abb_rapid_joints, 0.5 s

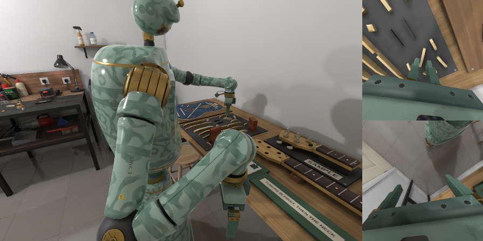R joints -16 39 18 142 155 165 138, 242 -361 86, -1 1 -100, 18 98 1, 110. L joints 61 50 -63 74 102 -102 26, 518 392 48, 0 0 -100, 43 90 0, 18. Torso joints 382. Base. Camera 101 -662 511, 7 90 -42, 99 -10 -4
T_ROB_R: MoveAbsJ [-16.1,38.9,18.1,141.9,154.6,165.0,138.2], vmax, fine, tool0;
T_ROB_R: g_MoveTo 110.0;
T_ROB_L: MoveAbsJ [61.0,50.2,-62.8,74.4,101.6,-101.9,26.1], vmax, fine, tool0;
T_ROB_L: g_MoveTo 17.9;
Set_torso [382.1];
Set_base [0.0,0.0,0.0];

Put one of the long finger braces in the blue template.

T_ROB_L: MoveAbsJ [60.7,49.2,-62.8,72.8,100.6,-101.0,25.7], vmax, fine, tool0;
Set_base [-0.1,0.1,0.0];
